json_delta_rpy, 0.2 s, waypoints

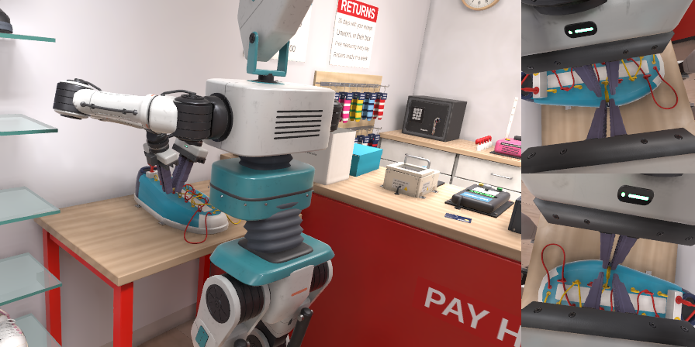R 460 14 888, 13 27 -95, 98 10 16, 20. L 455 51 888, 18 -33 -93, -98 -10 -16, 7. Base. Camera -769 788 1357, 70 -67 -26, -67 -74 10

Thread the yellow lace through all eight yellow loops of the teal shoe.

{"right": {"position": {"x": -0.1, "y": -0.2, "z": -0.2}, "rotation": {"roll": 0.5, "pitch": 0.1, "yaw": 0.0}, "grip": 0.02}, "left": {"position": {"x": -0.1, "y": -0.2, "z": -0.3}, "rotation": {"roll": -0.1, "pitch": 0.0, "yaw": 0.0}, "grip": 0.00}}
